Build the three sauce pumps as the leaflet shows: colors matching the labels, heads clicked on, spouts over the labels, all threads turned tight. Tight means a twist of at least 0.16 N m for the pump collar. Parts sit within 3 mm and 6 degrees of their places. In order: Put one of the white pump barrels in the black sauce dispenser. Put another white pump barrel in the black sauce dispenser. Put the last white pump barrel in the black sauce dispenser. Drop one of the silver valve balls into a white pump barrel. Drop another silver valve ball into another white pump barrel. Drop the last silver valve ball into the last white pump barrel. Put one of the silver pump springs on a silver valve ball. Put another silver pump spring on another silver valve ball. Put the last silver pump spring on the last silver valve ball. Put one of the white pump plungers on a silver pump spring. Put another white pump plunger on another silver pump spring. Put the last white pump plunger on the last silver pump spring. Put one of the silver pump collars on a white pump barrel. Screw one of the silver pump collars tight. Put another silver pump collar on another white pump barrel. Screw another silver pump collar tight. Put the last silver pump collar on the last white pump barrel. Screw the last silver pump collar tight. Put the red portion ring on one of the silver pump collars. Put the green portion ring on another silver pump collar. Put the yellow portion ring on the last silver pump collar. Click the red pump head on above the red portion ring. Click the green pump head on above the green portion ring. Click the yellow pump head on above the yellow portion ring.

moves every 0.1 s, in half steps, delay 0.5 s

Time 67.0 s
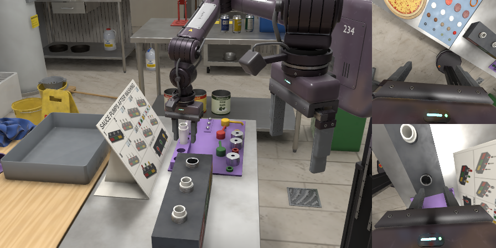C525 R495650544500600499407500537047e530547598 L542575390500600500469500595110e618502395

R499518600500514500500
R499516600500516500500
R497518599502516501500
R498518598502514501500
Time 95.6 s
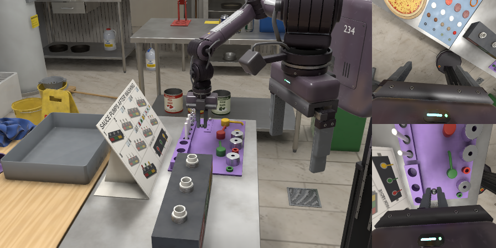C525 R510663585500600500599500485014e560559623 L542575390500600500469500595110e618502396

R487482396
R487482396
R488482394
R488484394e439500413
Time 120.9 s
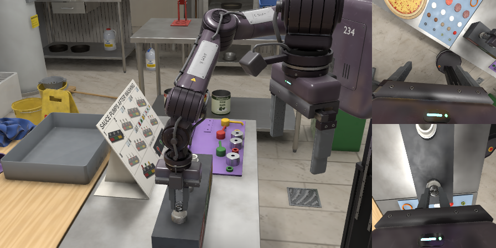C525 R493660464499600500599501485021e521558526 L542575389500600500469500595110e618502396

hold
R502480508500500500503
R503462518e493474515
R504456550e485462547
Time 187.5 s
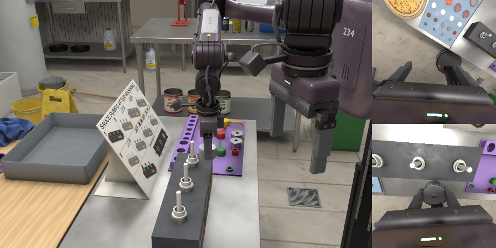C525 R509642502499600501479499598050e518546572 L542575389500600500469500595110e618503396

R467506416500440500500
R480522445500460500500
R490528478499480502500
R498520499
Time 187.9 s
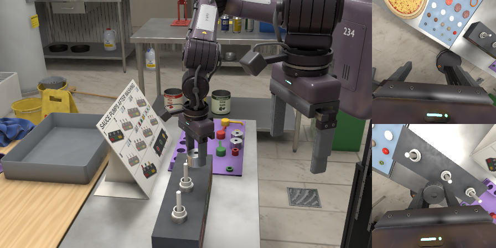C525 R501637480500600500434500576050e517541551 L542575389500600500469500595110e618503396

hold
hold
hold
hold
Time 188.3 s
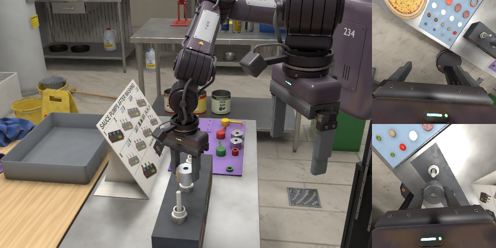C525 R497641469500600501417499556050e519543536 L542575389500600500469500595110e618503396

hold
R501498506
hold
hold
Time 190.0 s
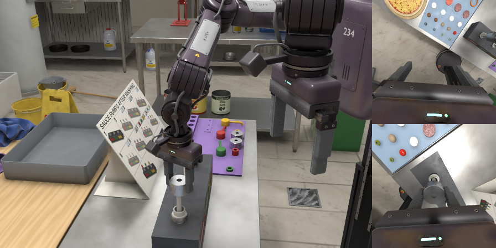C525 R493645464500600501417500556050e521548528 L542575389500600500469500595110e618503396

R503510502
R502508504
R502504504
R502500504
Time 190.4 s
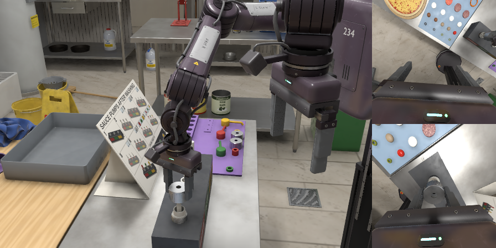C525 R493650465500600500417500556050e521551527 L542575390500600500469500595110e618503396

hold
hold
hold
hold
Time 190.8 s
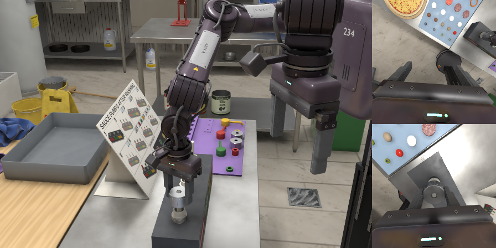C525 R493653464500600500417499556050e521552527 L542575389500600500469500595110e618503396

hold
R501498506
hold
R502498504
hold
R503500502
R502512504
R502528504
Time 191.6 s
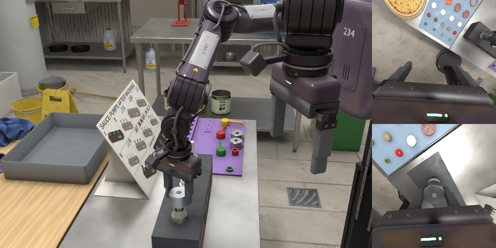C525 R493653464500600500417499556050e521552527 L542575389500600500469500595110e618503396

R502538504
R502540504
R502532504
R502518504500506500500
R502508504500542500500
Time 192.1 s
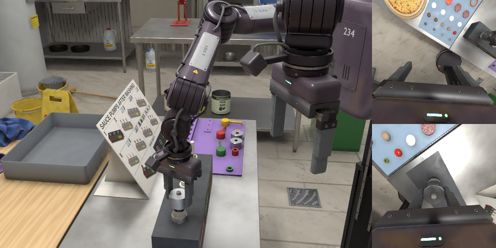C525 R493656465500600501417500556050e521554526 L542575389500600500469500595110e618503396

R502504504499582502500
R502504504499598502500
R502504504500602500500
R502504504500604500500
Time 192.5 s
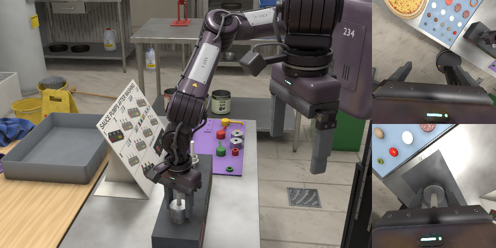C525 R493663464500600500418500558050e522559525 L542575389500600500469500595110e618503396

R502504504500604500500e506524499
R502504504500602500500
R502504504500602500500
R502504504500604500500e506514499
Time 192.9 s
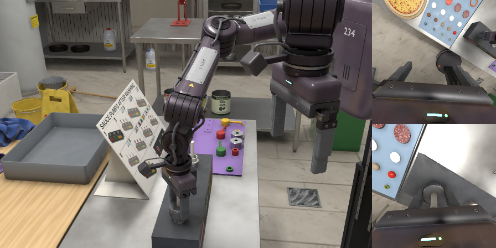C525 R493663464500600500482500598049e521564527 L542575389500600500469500595110e618503396

R502502504500604500500
R502502504499602502500e501504498
R502502504499604502500e501496494
R502502504499604502500e502500497
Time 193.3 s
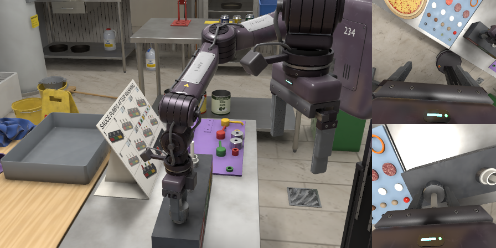C525 R493663464500600500556500583049e522569528 L543575389500600500469500595110e618502396

R502502504499602502500e502504497
R502502504499602502500e502504497
R502502504499604502500e502506497
R502502504500604500500e505504496
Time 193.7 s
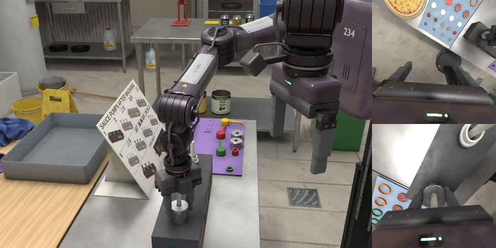C525 R493664464500600500598500520049e522569528 L542575389500600500469500595110e618503396

R502502504500602500500e504500493
R502502504500602500500e504502493
R502502504500596500500
R502500504500560500500
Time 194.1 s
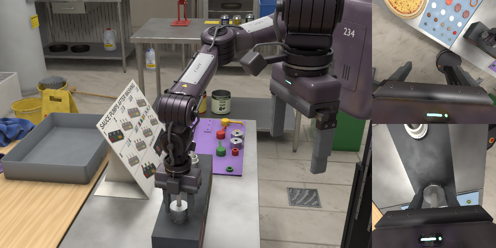C525 R493664464500600500589500454049e521569528 L542575389500600500469500595110e618503396

R502500504500522500500
hold
hold
R502502504500500500512
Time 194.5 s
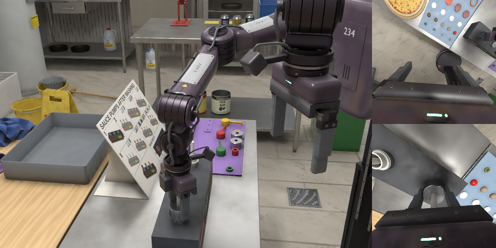C525 R493664464500600500529500404049e522570528 L542575389500600500469500595110e618503396

hold
hold
hold
R502498504
hold
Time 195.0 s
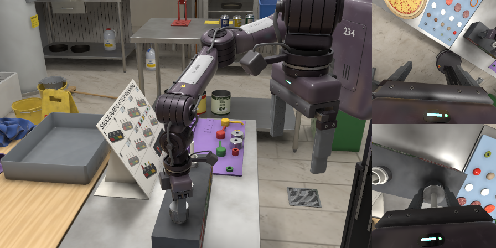C525 R493664464500600500525500403049e522571528 L543575389500600500469500595110e618503396

R502496504499492502500
R502496504500456500500
R502498504500416500500
R502498501500398500500
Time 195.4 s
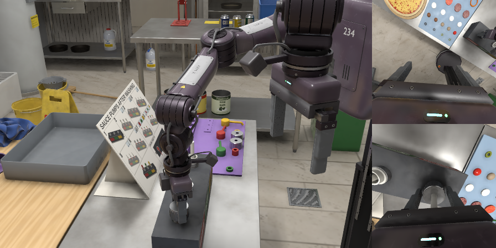C525 R493664464500600500525500403061e522571528 L542575389500600500469500595110e618503396

R502498504500396500500e501476484
R501498503500396500500
R502498504500394500500
R503498502500394500500e507474485
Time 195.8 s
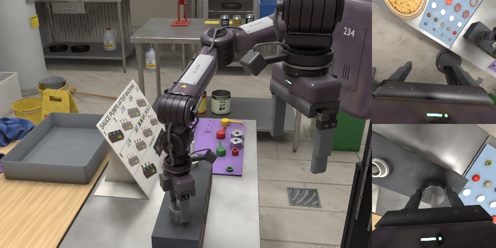C525 R493664465500600500563500422061e521569528 L542575389500600500469500595110e618503396

R502498504500396500500
R502498504500396500500
R502498504500394500500
R502498504500394500500
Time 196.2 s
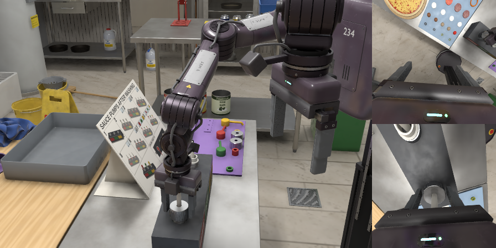C525 R493664464500600500598500481061e521564526 L542575389500600500469500595110e618503396

R501498503498396499500e502496489
R503498502498396499500e504506498
R502500504499396502500e501506498
R502500504499394502500e502504497
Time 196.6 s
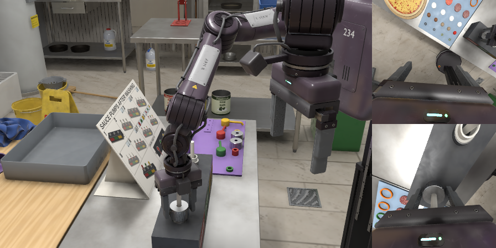C525 R493664465500600501582500558061e522558524 L542575389500600500469500595110e618503396

R501496503500394500500e504504493
R502498504500396500500e501504494
R503500502500394500500e504506493
R501498503500394500500e504506493
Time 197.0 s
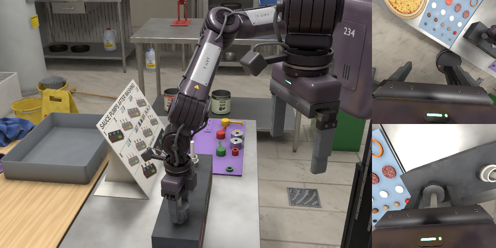C525 R493664465500600500506500600061e522557524 L542575389500600500469500595110e618503396

R502498504500396500500e501504494
R502498504500396500500e500508496
R501498503500394500500e504506493
R501498503500394500500e505502492
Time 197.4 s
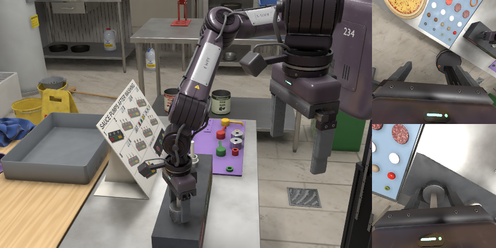C525 R493664465500600500440500580061e522556524 L542575389500600500469500595110e618502396

R503498502500394500500e504504493
R502498504500396500500e503504495
R502500504500402500500
R502498504500438500500
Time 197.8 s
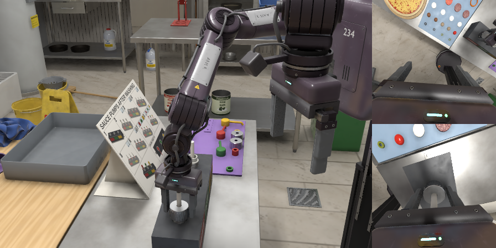C525 R493664465500600500400500502061e522557524 L542575389500600500469500595110e618503396

hold
hold
R502500504498500499481
hold
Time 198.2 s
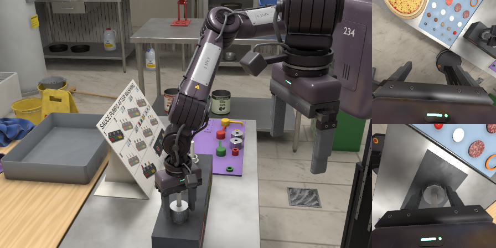C525 R493664465500600500424500434061e522555523 L542575389500600500469500595110e618502396

hold
hold
hold
R503498502
